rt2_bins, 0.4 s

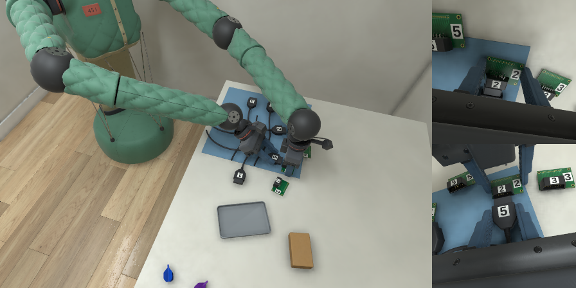R 1050 162 822, 68 40 -62, 51 -86 0, 35. L 1113 187 815, 4 2 -100, 51 -86 0, 54. Camera 1361 -315 1615, -47 36 -80, 60 80 0

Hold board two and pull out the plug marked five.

0 127 128 131 128 128 128 201 128 129 128 127 127 128 93
